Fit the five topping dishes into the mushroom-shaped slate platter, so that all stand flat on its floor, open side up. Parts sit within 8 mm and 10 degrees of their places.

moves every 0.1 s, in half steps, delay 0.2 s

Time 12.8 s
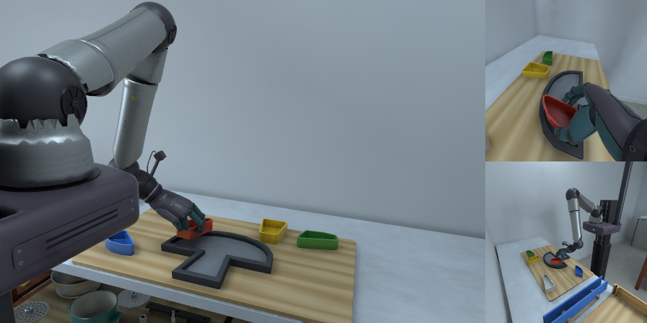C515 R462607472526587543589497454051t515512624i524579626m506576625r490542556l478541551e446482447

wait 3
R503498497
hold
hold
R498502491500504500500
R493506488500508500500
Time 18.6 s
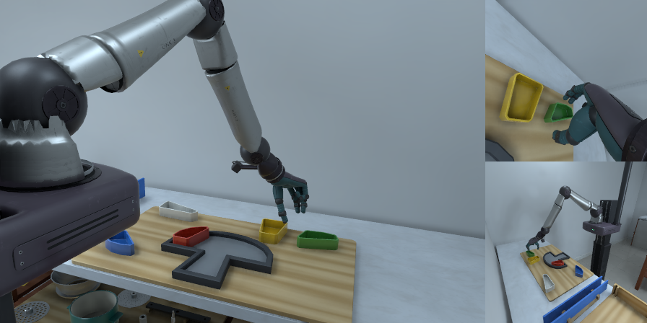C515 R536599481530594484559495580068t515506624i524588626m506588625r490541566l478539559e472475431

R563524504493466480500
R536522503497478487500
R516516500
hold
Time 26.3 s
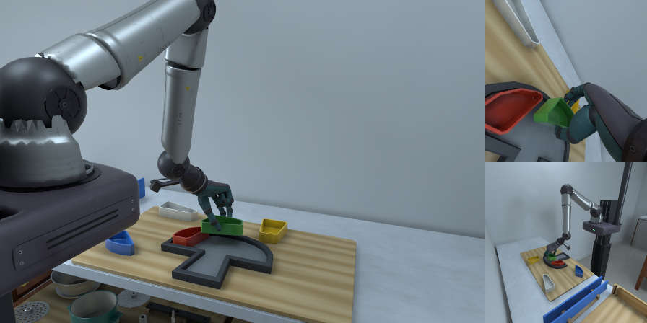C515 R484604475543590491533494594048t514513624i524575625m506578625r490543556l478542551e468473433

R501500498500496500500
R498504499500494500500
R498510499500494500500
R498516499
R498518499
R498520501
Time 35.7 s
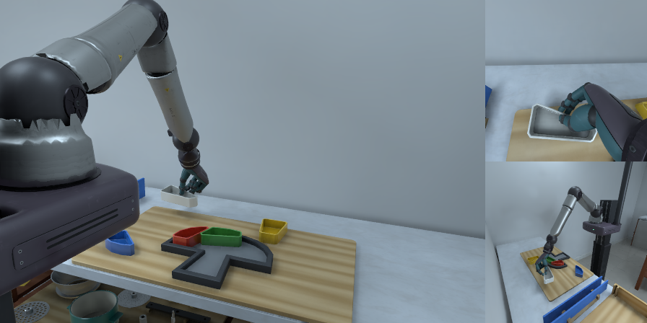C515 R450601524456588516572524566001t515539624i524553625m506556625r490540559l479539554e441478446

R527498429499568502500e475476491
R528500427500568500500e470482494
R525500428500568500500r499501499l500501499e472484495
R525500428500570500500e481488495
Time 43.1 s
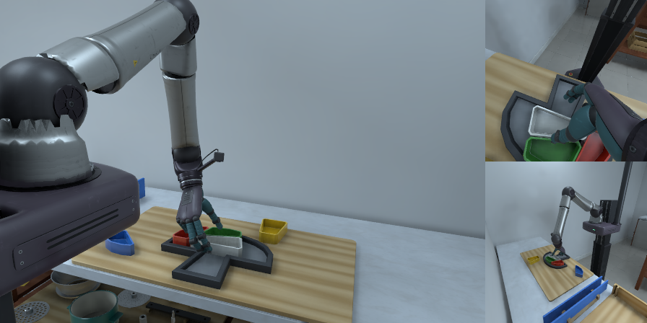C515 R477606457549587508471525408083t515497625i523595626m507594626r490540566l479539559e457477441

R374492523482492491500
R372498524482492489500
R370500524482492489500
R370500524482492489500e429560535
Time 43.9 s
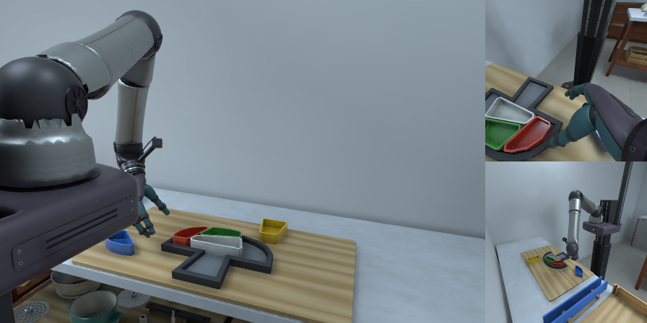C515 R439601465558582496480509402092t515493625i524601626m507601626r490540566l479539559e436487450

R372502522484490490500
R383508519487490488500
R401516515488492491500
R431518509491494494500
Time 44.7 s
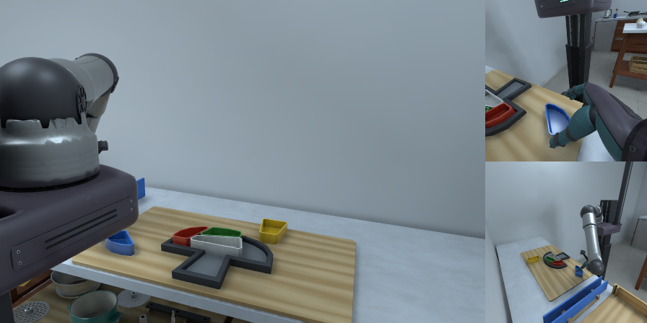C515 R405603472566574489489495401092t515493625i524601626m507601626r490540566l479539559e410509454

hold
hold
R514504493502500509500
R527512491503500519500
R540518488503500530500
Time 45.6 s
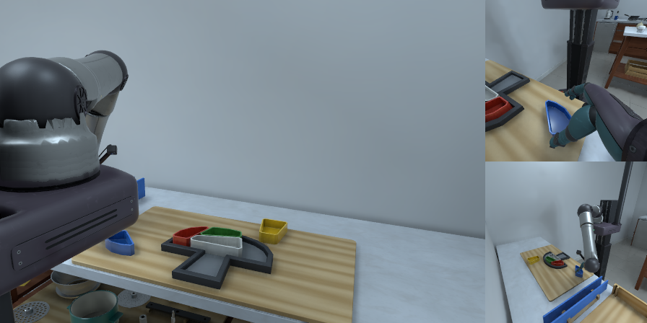C515 R409607470557582491490495401092t515493625i524601626m507601626r490540566l479539559e418505454

R512540493
R503536495
R501526498
R501514498
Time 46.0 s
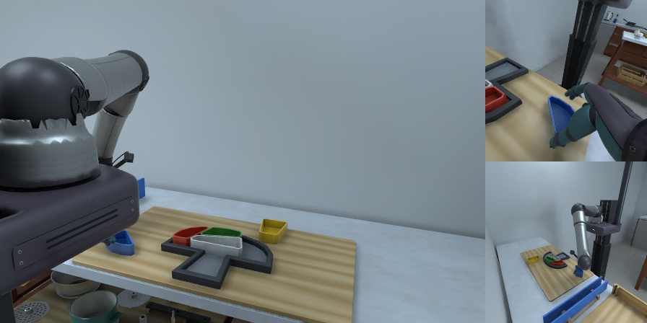C515 R413614469544590491490495401092t515493625i524601626m507601626r490540566l479539559e429507455

hold
hold
hold
Rt500504500i500496500m500496500
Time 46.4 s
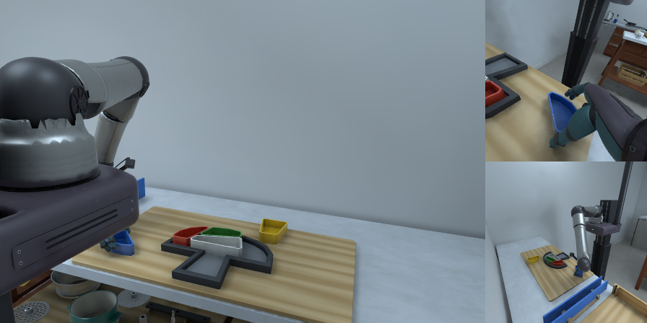C515 R413616469543590491490495401092t515493625i524601626m507601626r490540566l479539559e429509455

hold
Rt500504500i500496500m500496500
Rt500503500i500497500m500495500
Rt500504500i500496500
Rm500495500
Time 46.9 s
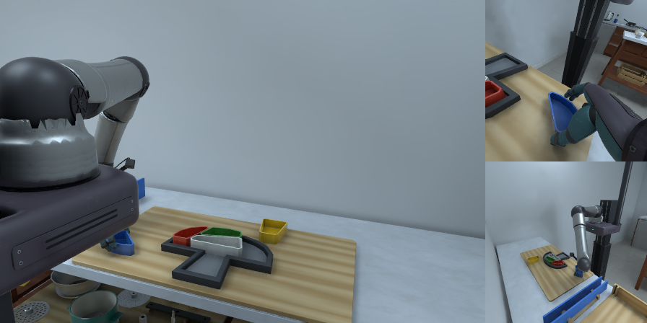C515 R413616469543590491490495401084t515498625i523596626m507597626r490540566l479539559e429509455

Rt500503500i500497500m500495500
Rt500503500i500497500m500495500
Rt500499500i500496500m500495500
Ri500502500m500495500
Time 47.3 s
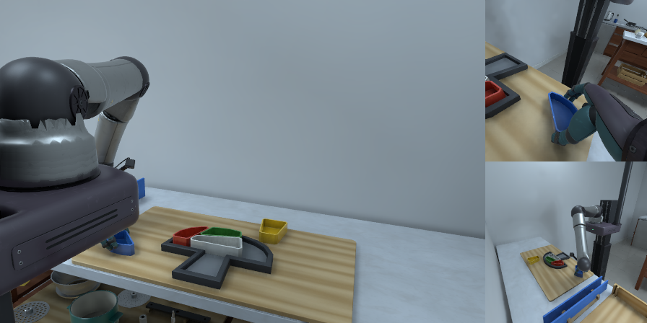C515 R413616469543590491490495401075t515501625i523592626m507590626r490540566l479539559e429509455

Rm500495500
Rt500499500m500495500
Rt500503500i500498500m500499499
Rt500509501i500495500m500498499r500501498l500500499
Rt500514501i500493500m500496499r500500497l501500497
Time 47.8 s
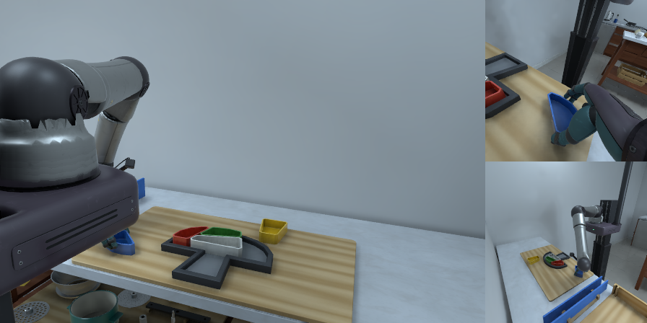C515 R413616469543590491490495401075t515499625i523594626m507585626r490540566l479539559e429509455

Rt500511500
R501496498t500510500i500495500m500493499r500500497
R501482498t500510500r500500497l501500498
R502462499l500500498
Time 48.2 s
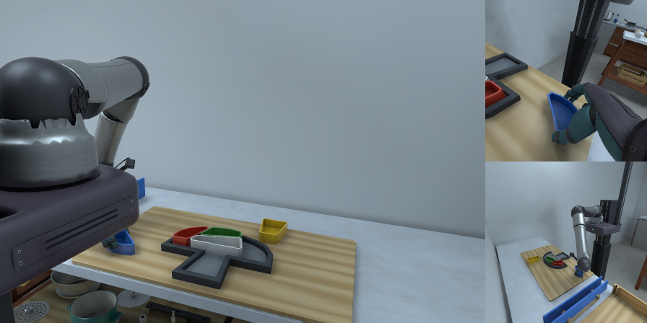C515 R413616469543590491490495401071t515503625i524590626m507586625r490540563l479539557e429509455

R507434496500496500500r500500497l500500498
R516414494500488500500l500500498
R531420492500474500500
R546438489500462500500r500501498l500501498
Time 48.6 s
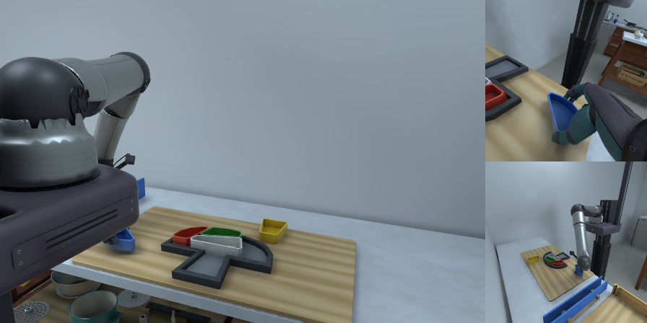C515 R414610469543590492491495400070t515502624i524590625m507585625r490540560l479540554e430502454

R557464488500454500500
R564482486500450500500
R566492486500448500500t502510500r499501498l500501499
R566496486500448500500
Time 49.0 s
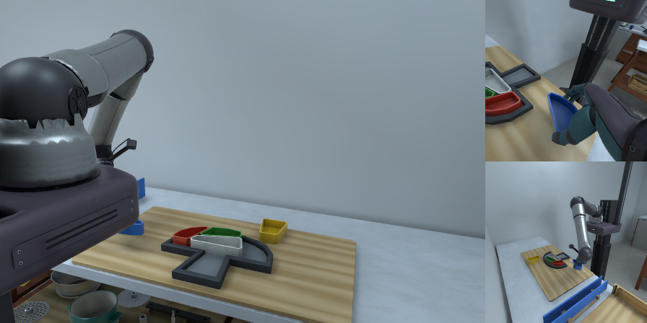C515 R421601468544590501511496401070t515502624i524590625m507585625r491541558l479540552e433492452

R566498486500446500500
R566498486501446498500t501510501r500502499l500501499
R566498486501446498500
R566498486500448500500
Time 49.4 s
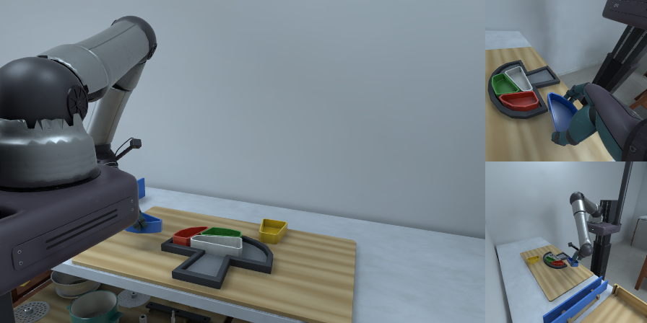C515 R430601467542590512536496407070t516502624i524590625m507585625r490541556l478541551e435487451

R566496486500448500500
R566498486500448500500
R566496486500446500500e505464483
R568498487500446500500
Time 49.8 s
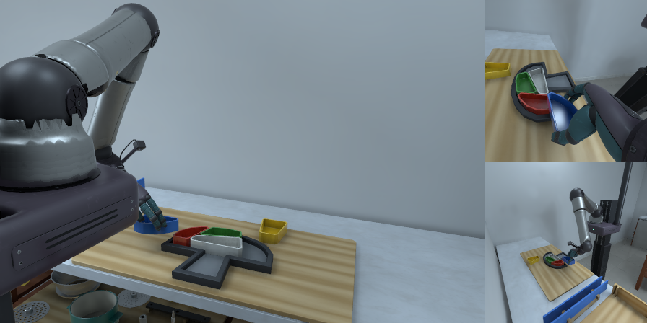C515 R440601466537590524561496421071t516502625i524590625m507585625r490543556l478542551e437481448

R568496487500448500500
R570498487500448500500
R568498487500448500500
R568498487500448500500
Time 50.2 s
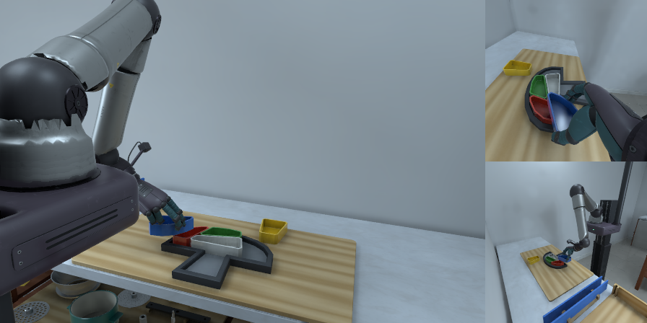C515 R450601465529590534581496442071t516502625i524590625m507585625r490543556l478542551e438475445

R568496487500448500500
R568498487500448500500
R567498489500446500500
R568498487500446500500
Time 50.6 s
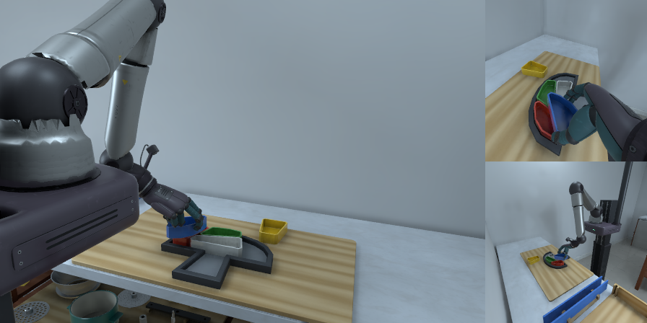C515 R460601464518590540594496467071t516502625i524590625m507585625r490543556l478542551e442472443

R567498489500446500500
R567498489501446498500t499510500
R567498489500448500500
R567498489500446500500
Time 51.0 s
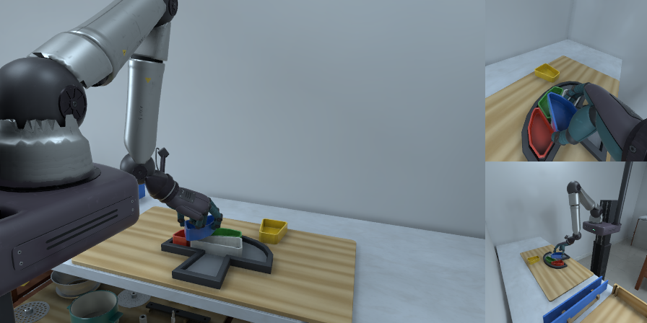C515 R471601463506590543600496496071t516502625i524590625m507585625r490543556l478542551e449470440

R567498489500446500500
R567498491502446501500
R567498491502446501500t502510501
R567496491502446501500
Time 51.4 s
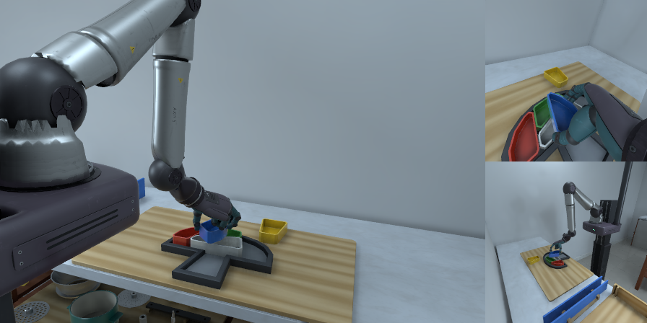C515 R482601461491590543596496528070t514502624i524590625m507585625r490543556l478542551e466470432

R567496491500446500500
R567496491500446500500
R569498491501446498500
R567498491501448498500
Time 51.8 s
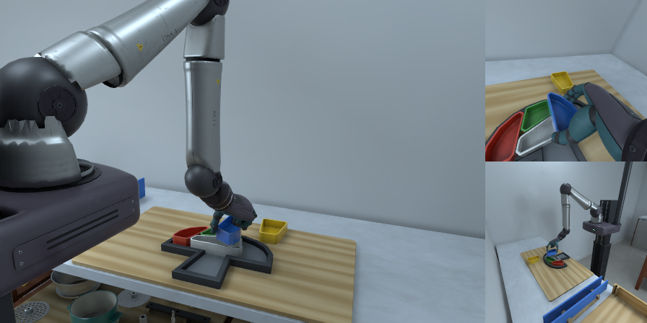C515 R492601460479590539584496555071t515502625i524590625m507585625r490543556l478542551e479470421

R560502491501452498500
R550506490500460500500
R535510493500472500500
R520514495500482500500
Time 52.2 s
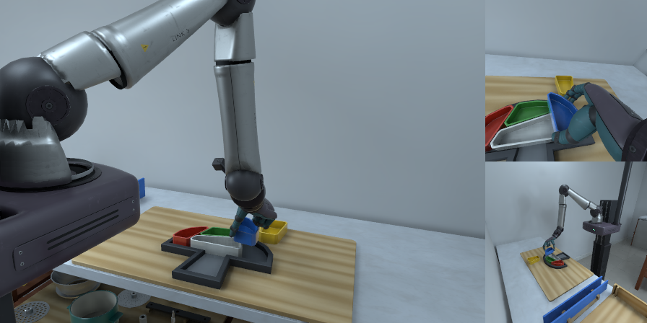C515 R502601459470590532566495575071t516502625i524590625m507585625r490543556l478542551e489471411

R509512496500490500500
hold
R501504498
hold
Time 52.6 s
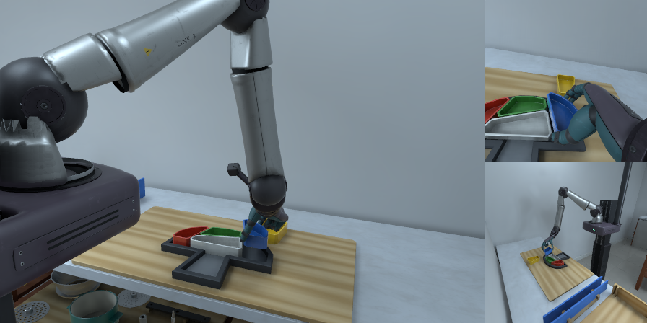C515 R506603458466590529558496582071t516502625i524590625m507585625r490543556l478542551e492474409

hold
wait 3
R498498499
hold
hold
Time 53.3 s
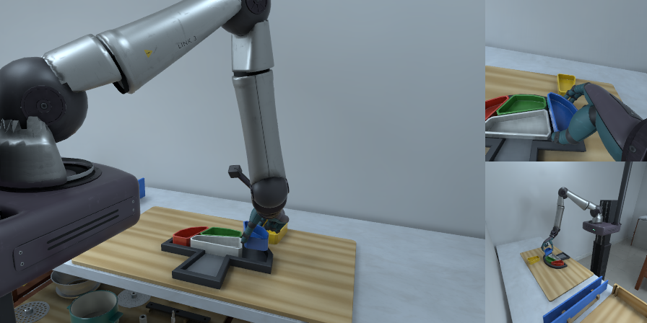C515 R506604458466590528557496582071t516502625i524590625m507585625r490543556l478542551e493475409

R498500501501504498500
R498504501501508498500
R498510501
R498516499
R494520498
R492522498
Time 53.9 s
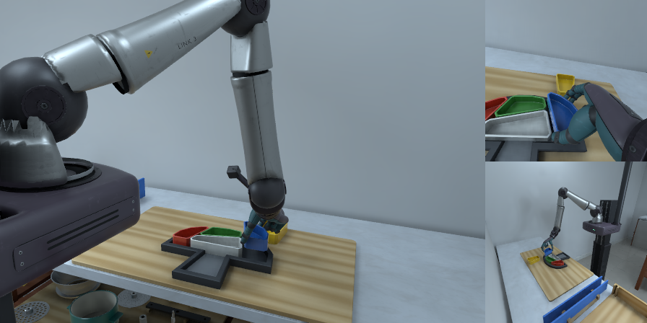C515 R506605459468590529559495580071t516502625i524590625m507585625r490543556l478542551e492475410

R492522498
R494520498t500510500m500494500
R496522499
R499524498
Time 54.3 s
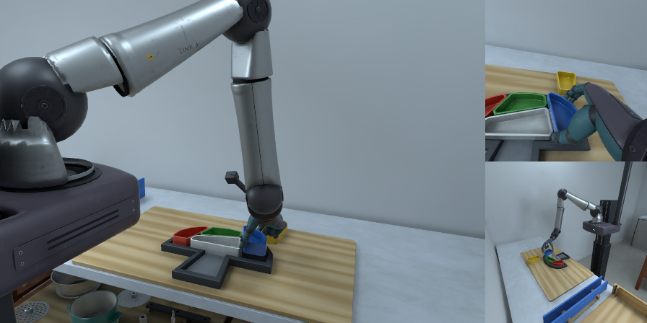C515 R505608459468590530560495580071t516502625i524590625m507585625r490543556l478542551e493478411

R501520498500502500500
R501516496500504500500
R501510496
hold
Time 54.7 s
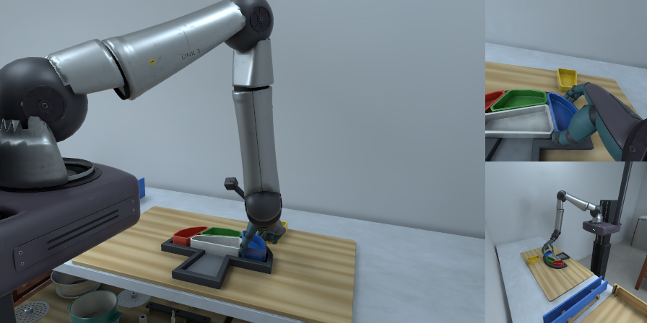C515 R505612459468590530560495580070t515502624i524590625m507585626r490543556l478542551e495482412

R501502498
hold
hold
hold
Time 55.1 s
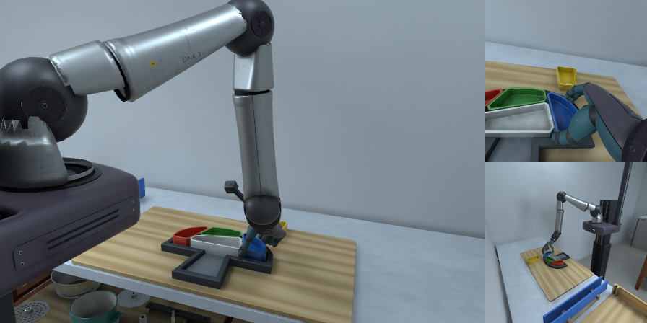C515 R505613458468590530561495579070t515502624i524590625m507585626r490543556l478542551e495483412

Rt500505500i500498500m500497499
Rt500499500i500500501m500499500
Rt500498500i500502500m500502500
Rt500496500i500504500m500504500
Rt500493500i500508500m500513500r500499502l500499501
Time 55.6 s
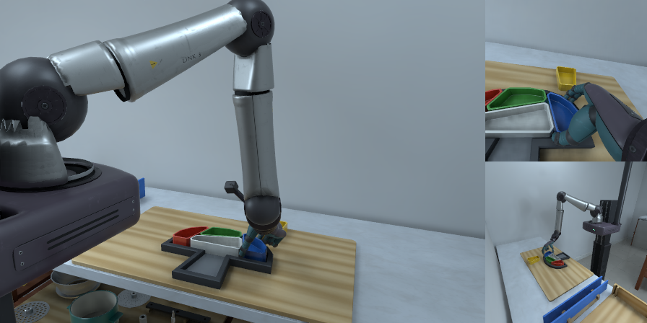C515 R505614458468590530561495579072t515501624i524590626m507586626r490543556l478542551e495483412

Rt500495500i500506500m500511500r500497503l501497503
Rt500498500r500499505l501497505
Rt500501500r500499504l501498506
Rr500501505
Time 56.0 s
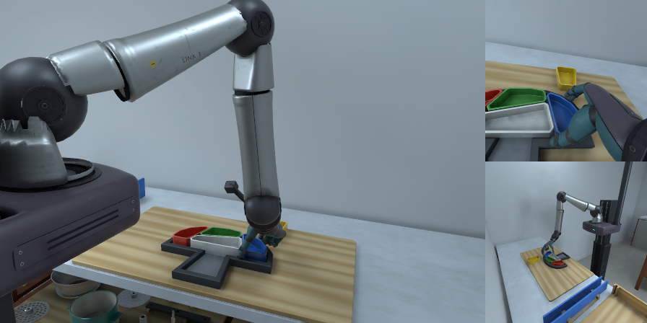C515 R505613458468590530561495579088t515494624i524598626m507597626r490541558l478540553e495483412

Rt500501500r500499505l500500503
Rm499500500r500499504
Rl500500502
Rr500500501
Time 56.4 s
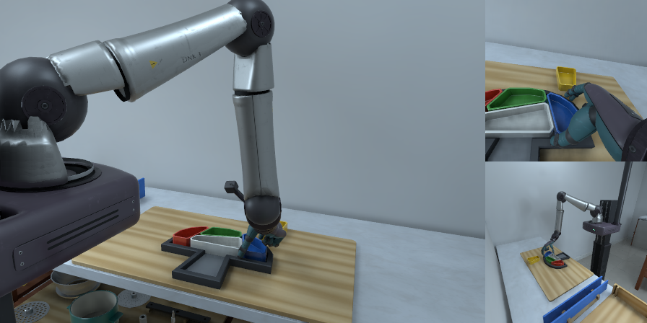C515 R505613458468590530561495579087t515496624i524598626m507598626r490541564l479539558e495483412

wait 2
R498476499
R500452500500502500500
R502426507501512502500
R505418512505526505500
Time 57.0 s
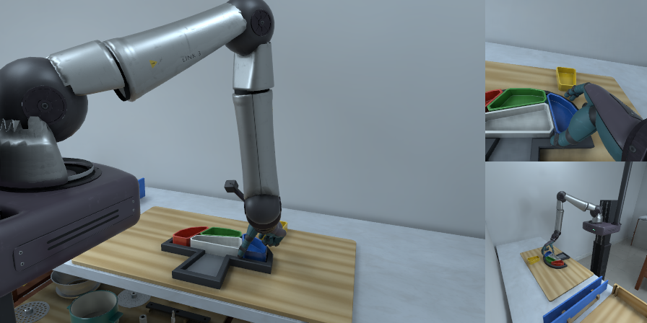C515 R505612459468590530561495579087t515496624i524598626m506598626r490540566l478539560e495483412

R508434523506540508500
R511460528508550508500
R512482532510556509500
R512494534513560507500
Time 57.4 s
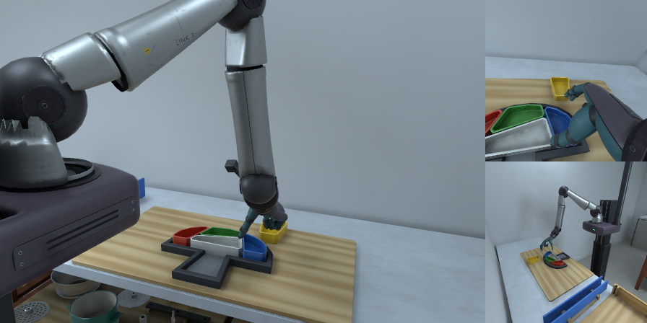C515 R507600462472588538574495567087t515496624i524598626m506598626r490540566l478539560e489472411

R512498534513562506500
R512500534513562506500
R512500534514562504500
R512502534514562504500e448518565
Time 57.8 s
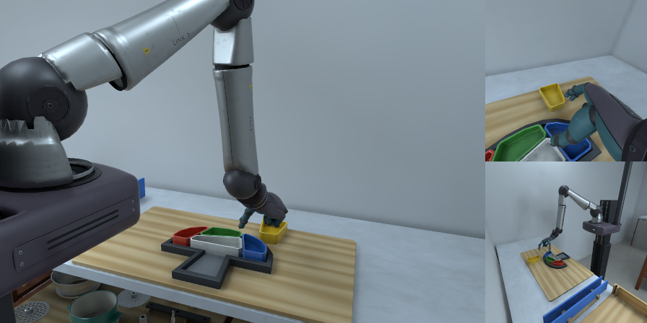C515 R509599467481585550590495543087t515496624i524598626m506598626r490540566l478539560e486472416

R511502536516562502500e443520566
R513502537516562502500e441522565
R513500538515562500500e441522561
R513500538515562500500e439524558
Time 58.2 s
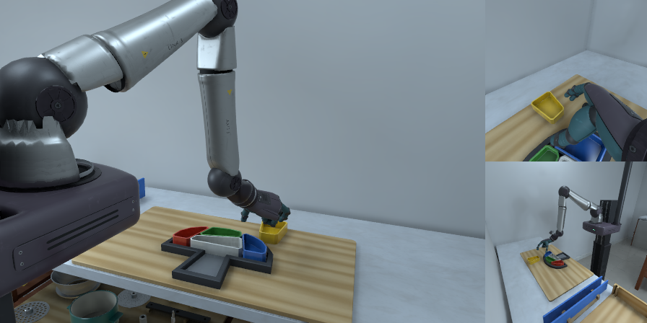C515 R512600474498580560599495510087t515496624i524598626m506598626r490540566l478539560e479474426

R511500538515562498500e440528555
R509502537514560495500e446532550
R508512533512554495500e457542545
R507524529509546496500
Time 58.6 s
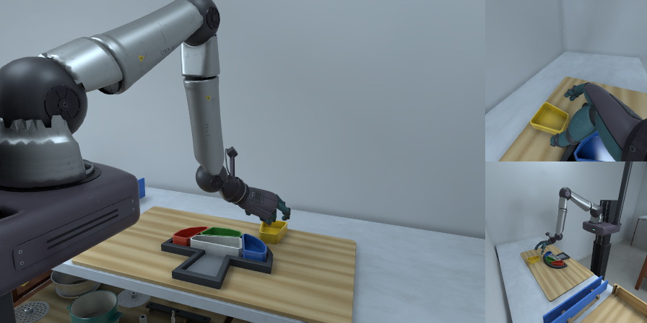C515 R515600481522574564596495473087t515496624i524598626m506598626r490540566l478539560e467479437

R504526518507532498500
R502522507
hold
R501506498
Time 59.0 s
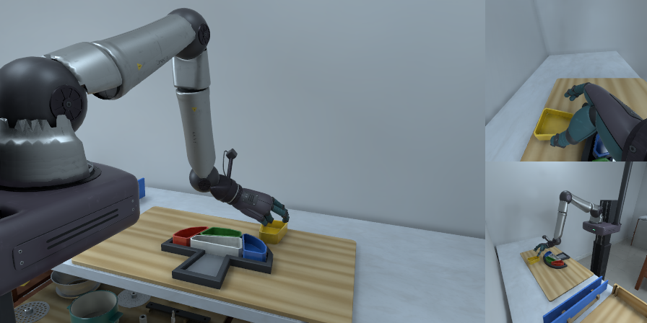C515 R517603485535571561589495454087t515496624i524598626m506598626r490540566l478539560e464485441

hold
hold
hold
hold
hold
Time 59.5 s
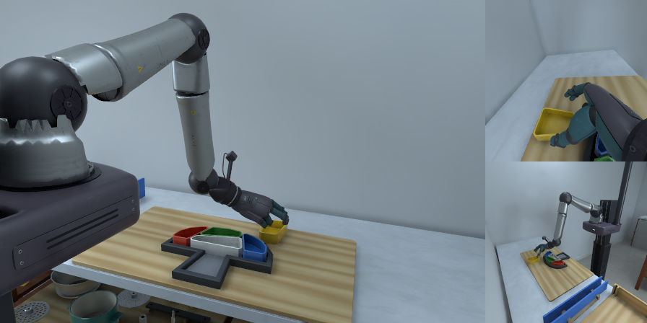C515 R517604485536571561588495453087t515496624i524598626m506598626r490540566l478539560e464487442

hold
R501498496
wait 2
R507504506493502504500
R510508517485502509500
R514512526478502513500
R513514528476502514500
R513516528473502516500
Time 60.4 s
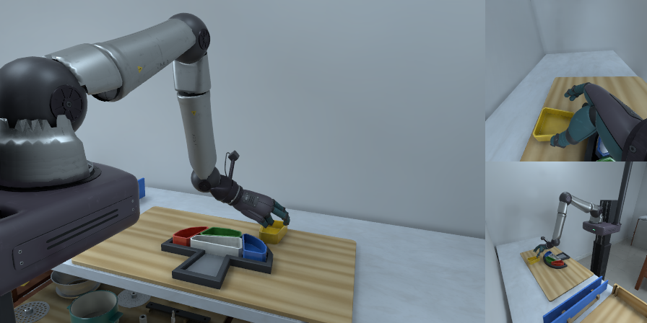C515 R518605486535574557588495452087t515496624i524598626m506598626r490540566l478539560e464487442

R513518528473502516500
R512520526473502516500
R511524521476500514500
R507532512481500509500
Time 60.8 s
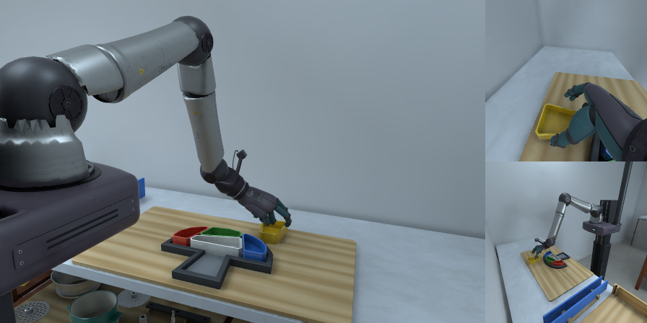C515 R520608491529584545587495452087t515496624i524598626m506598626r490540566l478539560e466488442

R505538505
R502536501
R501526498
hold
